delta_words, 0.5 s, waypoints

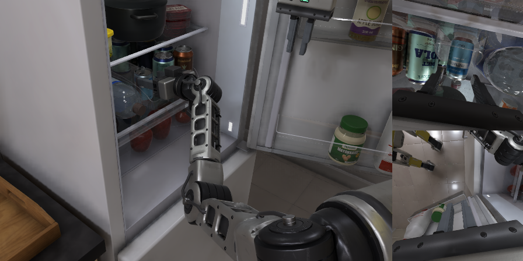R 238 276 757, 0 100 -1, -88 0 47, 18. L -107 439 907, -72 18 67, -68 -2 -73, 61. Camera 521, 3 56 83, 100 -5 0

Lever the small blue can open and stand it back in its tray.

R right 0 L right 49 up 7 near 44
